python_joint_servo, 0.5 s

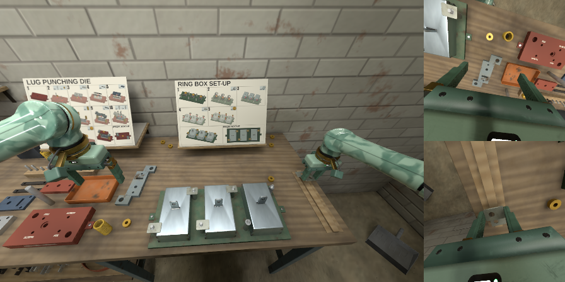R joints 61 61 -67 81 104 -95 47, 482 -439 52, 0 1 -100, -1 100 1, 41. L joints 74 65 -64 117 129 -125 94, 407 319 198, -1 1 -100, -1 100 1, 110. Torso joints 376. Base. Camera 138 -4 571, 76 -4 -65, -5 -100 0
right.servo_j([1.066, 1.066, -1.174, 1.420, 1.823, -1.666, 0.813])
right.gripper.move(0.041)
left.servo_j([1.289, 1.140, -1.121, 2.042, 2.248, -2.178, 1.637])
left.gripper.move(0.110)
torso.move(0.376)
base.move(0.000, 0.000, 0.000)

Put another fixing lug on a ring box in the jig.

right.servo_j([1.234, 1.151, -1.143, 1.633, 2.055, -1.970, 0.815])
right.gripper.move(0.001)
